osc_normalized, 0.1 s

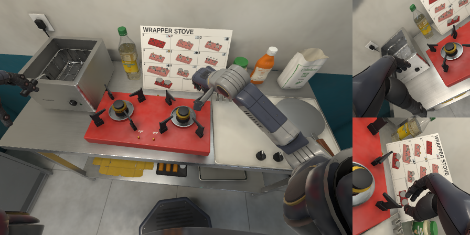R 535 -169 177, 29 -26 -92, 83 54 11, 13, tips 15 33 124, 24 61 125, 6 61 125, -10 40 66, -21 39 60. L 422 381 312, 0 0 -100, -98 20 0, 96, tips 15 12 123, 21 -106 124, 4 -106 125, -13 -107 122, -28 -104 102. Base. Head -7 57. Camera 102 -7 666, 54 -7 -84, -12 -99 0

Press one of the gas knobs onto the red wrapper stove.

[0.003, 0.005, -0.001, 0.000, 0.000, 0.000, 0.71, 0.000, 0.000, 0.000, 0.000, 0.000, 0.000, 0.000, 0.000, 0.000, 0.000, 0.000, 0.000, 0.000, 0.000, 0.000, 0.004, 0.005, -0.003, 0.000, 0.000, 0.000, -1.00, 0.000, 0.000, 0.000, 0.000, 0.000, 0.000, 0.000, 0.000, 0.000, 0.000, 0.000, 0.000, 0.000, 0.000, 0.000, -0.010, -0.012, -0.006, 0.000, 0.000]
